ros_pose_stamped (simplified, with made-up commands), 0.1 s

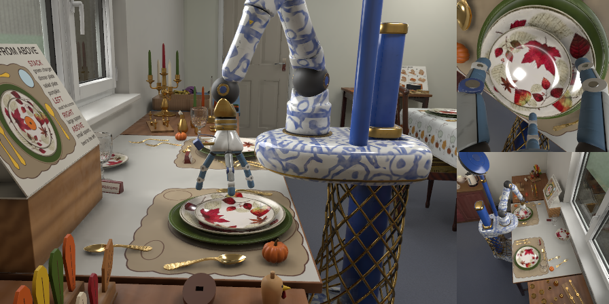R 317 279 95, -4 20 -98, 13 -97 -21, 142, tips 0 -82 147, 71 41 147, -71 41 147. Base. Camera 319 1305 457, 0 -97 -25, -100 0 2
pose: {position: {x: 0.3169, y: 0.2786, z: 0.0948}, orientation: {x: -0.992, y: -0.067, z: 0.012, w: 0.103}}
gripper: {position: 0.1421}
thumb: {thumb_x: 0.0000, thumb_y: -0.0820, thumb_z: 0.1470}
index: {index_x: 0.0710, index_y: 0.0411, index_z: 0.1470}
middle: {middle_x: -0.0713, middle_y: 0.0410, middle_z: 0.1469}
base: {forward: 0.0000, left: 0.0000, turn_left: 0.000}

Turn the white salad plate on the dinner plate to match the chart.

pose: {position: {x: 0.3053, y: 0.2921, z: 0.0873}, orientation: {x: -0.999, y: -0.023, z: 0.003, w: 0.039}}
index: {index_x: 0.0709, index_y: 0.0411, index_z: 0.1470}
middle: {middle_x: -0.0712, middle_y: 0.0409, middle_z: 0.1470}
base: {forward: 0.0000, left: -0.0001, turn_left: 0.000}
